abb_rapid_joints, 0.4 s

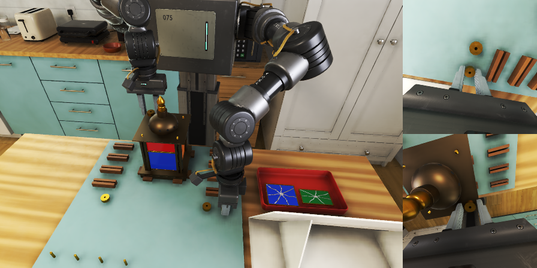R joints 128 3 -121 119 -48 21 -162, 413 -52 192, 0 0 -100, 10 -99 0, 32. L joints 98 18 -126 76 -59 15 65, 607 221 31, 0 0 -100, -100 -9 0, 23. Torso joints 780. Base. Camera 1005 224 610, -77 -14 -63, -19 98 1
T_ROB_R: MoveAbsJ [128.0,3.3,-120.5,119.4,-48.2,20.6,-162.4], vmax, fine, tool0;
T_ROB_R: g_MoveTo 32.2;
T_ROB_L: MoveAbsJ [98.4,17.9,-125.9,76.3,-59.1,15.4,65.3], vmax, fine, tool0;
T_ROB_L: g_MoveTo 23.5;
Set_torso [780.2];
Set_base [0.0,0.0,0.0];

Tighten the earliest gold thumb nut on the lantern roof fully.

T_ROB_R: MoveAbsJ [128.0,3.3,-120.4,119.6,-48.2,20.5,-162.2], vmax, fine, tool0;
T_ROB_R: g_MoveTo 15.2;
T_ROB_L: g_MoveTo 0.0;
